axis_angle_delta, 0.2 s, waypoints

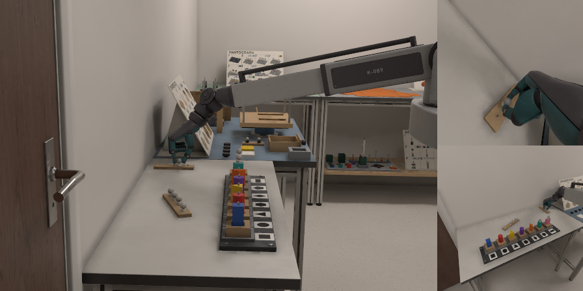R 815 -322 32, 0 0 -100, 97 26 0, 0, tips 15 36 121, 16 66 123, 6 35 84, -9 30 76, -17 31 67. Base. Camera 626 1568 504, 3 -98 -22, -100 -3 2

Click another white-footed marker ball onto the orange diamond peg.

position: 0.0 0.0 0.9; gripper: 0.0; thumb: 0.1 0.5 -0.2; index: 0.1 -0.7 -0.1; middle: 0.0 -0.1 -0.4; ring: 0.0 -0.1 -0.4; little: 0.0 0.0 -0.2
base: 0.0 0.0 0.0
